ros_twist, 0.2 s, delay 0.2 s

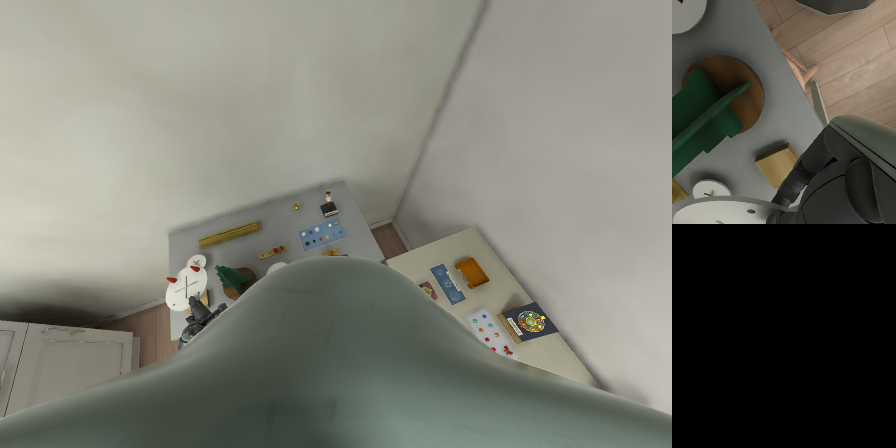R 246 486 982, 69 69 -21, -23 -8 -97, 0, tips 19 45 148, 23 63 148, 8 54 76, -13 52 67. Base. Camera 96 0 1788, 49 0 -87, -1 -100 0

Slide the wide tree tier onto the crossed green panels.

twist: {linear: {x: 0.037, y: -0.106, z: 0.189}, angular: {x: -0.23, y: 0.16, z: -0.03}}
gripper: {position: 0.000}
thumb: {thumb_x: 0.000, thumb_y: 0.000, thumb_z: 0.000}
index: {index_x: 0.000, index_y: 0.000, index_z: 0.000}
middle: {middle_x: 0.000, middle_y: 0.000, middle_z: 0.000}
ring: {ring_x: 0.000, ring_y: 0.000, ring_z: 0.000}
cmd_vel: {linear: {x: 0.000, y: 0.000}, angular: {z: 0.00}}
